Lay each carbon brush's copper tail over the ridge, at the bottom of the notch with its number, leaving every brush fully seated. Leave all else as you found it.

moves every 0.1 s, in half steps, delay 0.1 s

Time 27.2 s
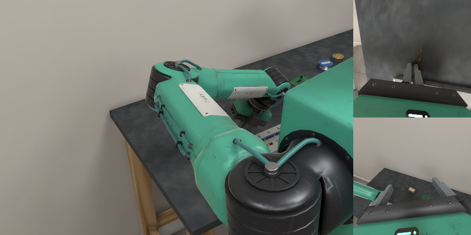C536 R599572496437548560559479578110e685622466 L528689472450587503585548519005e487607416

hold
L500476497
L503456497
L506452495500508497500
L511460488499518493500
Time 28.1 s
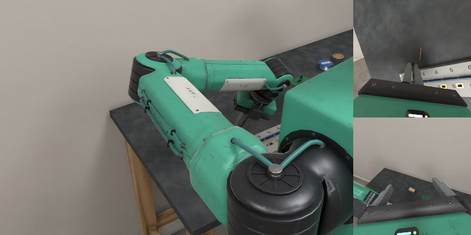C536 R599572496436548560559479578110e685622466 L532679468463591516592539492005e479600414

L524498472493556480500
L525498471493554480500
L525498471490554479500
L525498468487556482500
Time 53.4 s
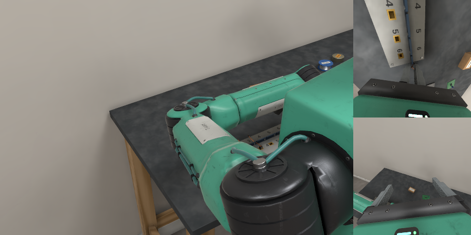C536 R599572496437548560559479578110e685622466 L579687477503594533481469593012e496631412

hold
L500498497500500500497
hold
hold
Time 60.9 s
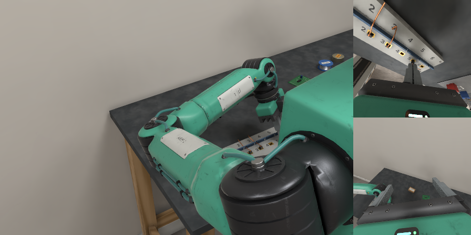C536 R599572496437548560559479578110e685622466 L565682461536590477551501586001e481635406

hold
hold
hold
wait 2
L497492497
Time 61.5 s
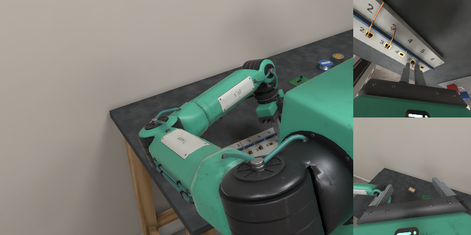C536 R599572496437548560559479578110e685622466 L565683461536590477551501586013e482635406

L497484497
L499482498
L500484497500504500500
L500490494505526503500
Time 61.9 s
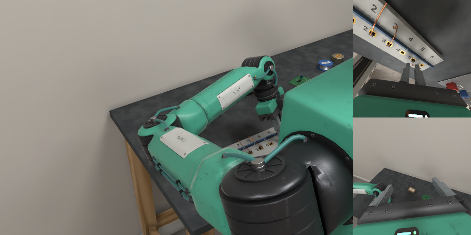C536 R599572496437548560559479578110e685622466 L565681461536590477552501586013e481634406

L502496493509550508500
L503498495511560509500
L503498495511562509500
L503500495512562508500
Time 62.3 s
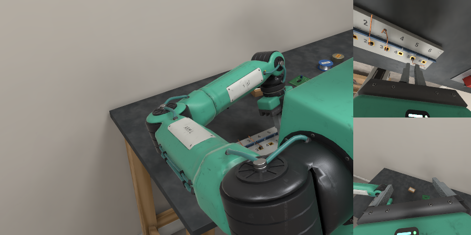C536 R599572496437548560559479578110e685622466 L566680461522593472578500562013e486630410

L502500496515562505500
L502498496514560504500
L505498496515560503500
L506498498515562503500
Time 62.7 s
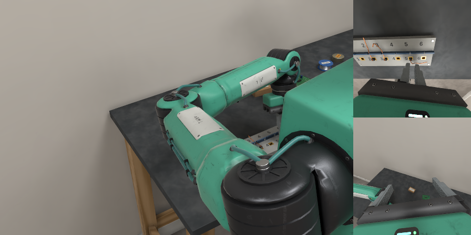C536 R599572496437548560559479578110e685622466 L566680460506597475598499520013e491624414

L504498499516562500500
L507498499514562498500
L507500499515560496500
L507498499515560496500
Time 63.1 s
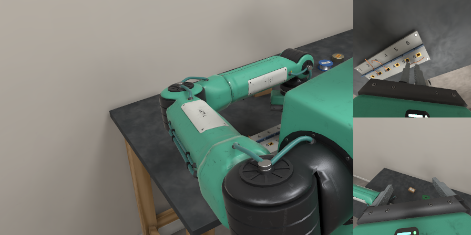C536 R599572496437548560559479578110e685622466 L568680461497599485597499474013e493620415

L507498499513562494500
L512498498512562492500
L512498498511560491500
L510498497509558489500
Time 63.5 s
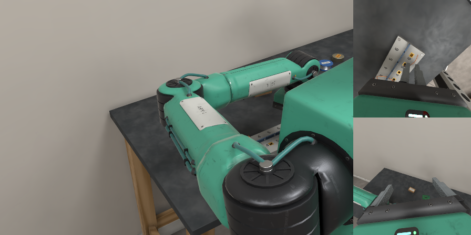C536 R599572496437548560559479578110e685622466 L570681461498600496575499433013e491617416

L509498498509554489500
L504498499506534495500
L503498497503514497500
L503498497502504499500
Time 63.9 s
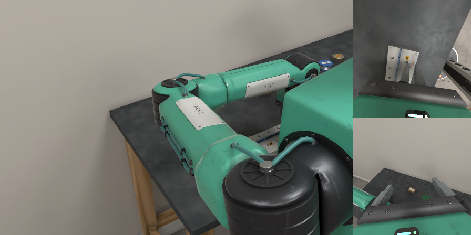C536 R599572496437548560559479578110e685622466 L571681461502600501550500413013e489617415

L500498497
hold
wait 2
L500510497
L500522497498500501500
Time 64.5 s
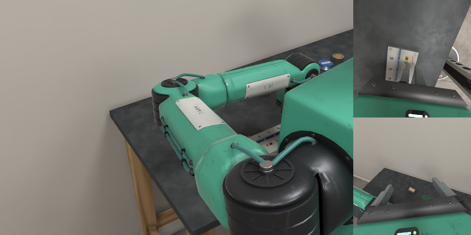C536 R599572496437548560559479578110e685622466 L571681461503600502549500413013e489617415

L500524497
L500520497e509518498
L499512498
L499504498
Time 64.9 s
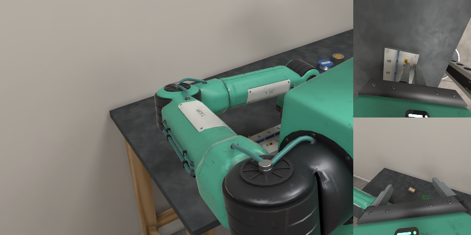C536 R599572496437548560559479578110e685622466 L572686461502600500549499413013e490620415

L497500497
L499500496500500500497
hold
L500498497500500500497
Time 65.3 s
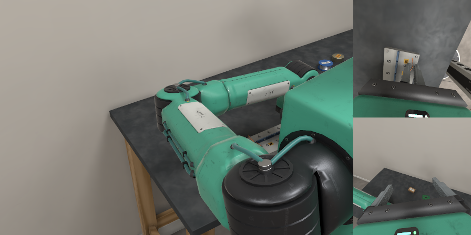C536 R599572496437548560559479578110e685622466 L572686461502600501549499413010e490620414

hold
L500498497500500500497
hold
hold
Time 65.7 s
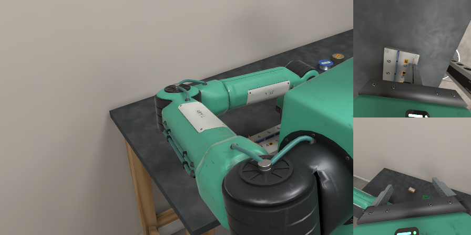C536 R599572496437548560559479578110e685622466 L572686461502600500549499413001e490620414

hold
L501492504505480496500
L503486513506462492500
L501484517508456491500
L501486517509456492500
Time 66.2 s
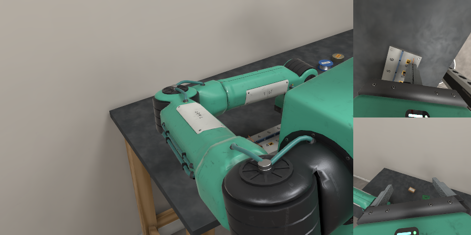C536 R599572496437548560559479578110e685622466 L572685463505600504564500423001e489621414

L499488517509456492500
L496492517509456492500
L491496518507456496500
L489496518504454499500
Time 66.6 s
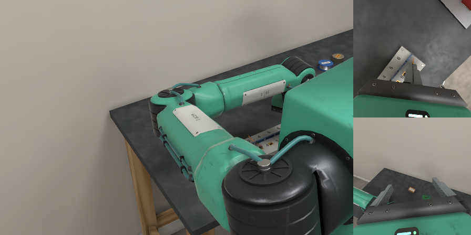C536 R599572496437548560559479578110e685622466 L572683467508599513586500448001e487622413

L486496514503454500500
L485498513502454499500
L481498511500454500500
L478498508500456500500
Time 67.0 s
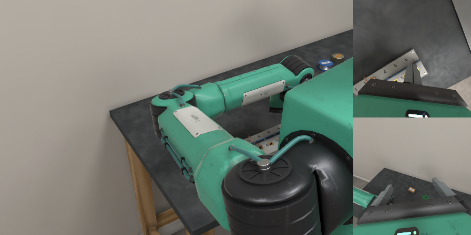C536 R599572496437548560559479578110e685622466 L569683471503599516598500481001e488623413

L477498504501456502500
L476498502501454502500
L476498499500454500500
L475498495500456500500
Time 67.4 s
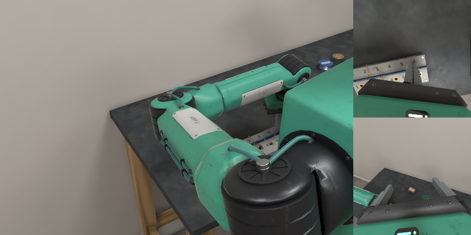C536 R599572496437548560559479578110e685622466 L564683473497599517599501515001e488624413

L478498493501456502500
L481498490501460502500
L486498493500474500500
hold
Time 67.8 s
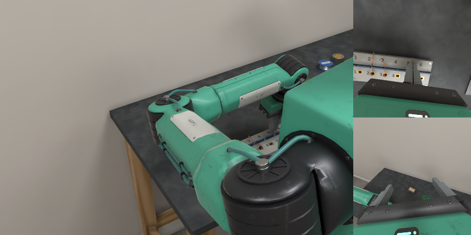C536 R599572496437548560559479578110e685622466 L559683472491598515590501544000e486626412

L497498497500498500500
hold
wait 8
L502502499497498497500
L502504499495498497500
